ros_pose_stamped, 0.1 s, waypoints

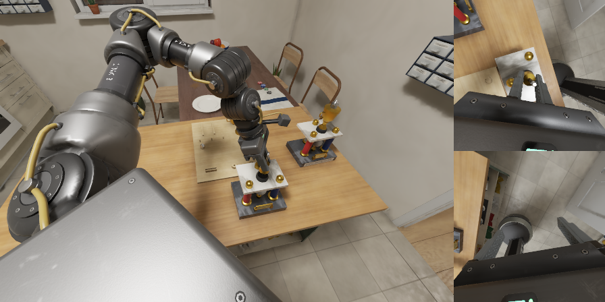R 527 -352 265, 0 0 -100, 0 -100 0, 110. L 436 176 218, 16 -41 -90, -92 -38 1, 23. Base. Head 41 48. Camera 110 52 637, 51 44 -74, 65 -76 0
right_pose: {position: {x: 0.5275, y: -0.3517, z: 0.2647}, orientation: {x: -1.000, y: 0.000, z: 0.000, w: 0.000}}
right_gripper: {position: 0.1100}
left_pose: {position: {x: 0.4358, y: 0.1760, z: 0.2177}, orientation: {x: 0.811, y: -0.541, z: 0.184, w: 0.129}}
left_gripper: {position: 0.0226}
base: {forward: 0.0000, left: 0.0000, turn_left: 0.000}
head: {pan: 0.711, tilt: 0.834}

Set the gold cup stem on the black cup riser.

right_pose: {position: {x: 0.5274, y: -0.3520, z: 0.2648}, orientation: {x: -1.000, y: 0.000, z: 0.000, w: 0.000}}
left_pose: {position: {x: 0.4358, y: 0.1760, z: 0.2021}, orientation: {x: 0.814, y: -0.534, z: 0.187, w: 0.127}}
left_gripper: {position: 0.0160}
head: {pan: 0.706, tilt: 0.833}
